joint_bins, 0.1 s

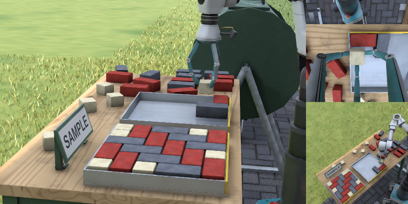R joints 105 36 -111 140 86 -74 62, 384 -53 97, 0 0 -100, 77 64 0, 50, tips 0 -33 198, 29 16 199, -25 15 198. Torso joints 342. Base. Camera 905 1600 518, -19 -94 -28, -98 19 2

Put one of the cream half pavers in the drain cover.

125 127 126 127 123 129 129 53 128 128 128 128 128 128 128 128 128 128 128 128 128
